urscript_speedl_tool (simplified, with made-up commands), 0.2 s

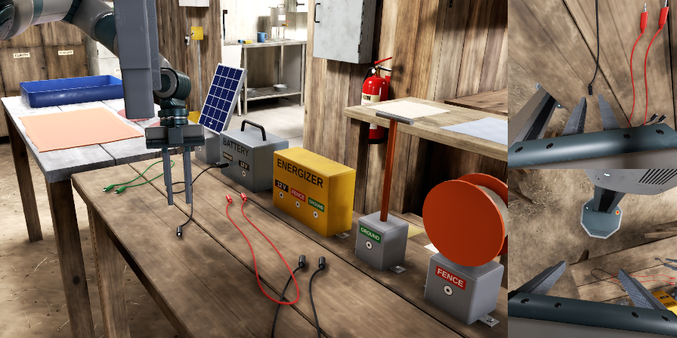R -111 88 468, 0 100 0, -15 0 99, 128. L -170 425 950, 6 94 -33, 98 0 20, 28. Base. Camera 505, 0 35 94, 100 0 0

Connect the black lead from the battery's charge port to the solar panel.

right: speedl(in_tool([0.000, 0.000, 0.000, 0.00, 0.00, 0.00]), a=5)
right: rq_move(0)
left: speedl(in_tool([-0.023, -0.017, 0.038, 0.05, 0.00, 0.23]), a=5)
left: rq_move(199)
set_base([0.000, 0.000, 0.00])
